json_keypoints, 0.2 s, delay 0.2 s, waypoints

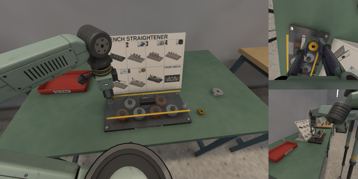R 538 64 113, 0 1 -100, 98 20 1, 28. Base. Head -7 49. Camera 234 -9 497, 66 -8 -75, -12 -99 0
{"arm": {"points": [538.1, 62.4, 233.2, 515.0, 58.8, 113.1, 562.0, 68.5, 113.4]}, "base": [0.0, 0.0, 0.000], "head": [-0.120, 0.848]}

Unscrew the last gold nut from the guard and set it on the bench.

{"arm": {"points": [544.3, 68.0, 253.3, 525.6, 64.4, 133.3, 562.5, 71.7, 133.2]}, "base": [-0.1, -0.1, 0.000]}
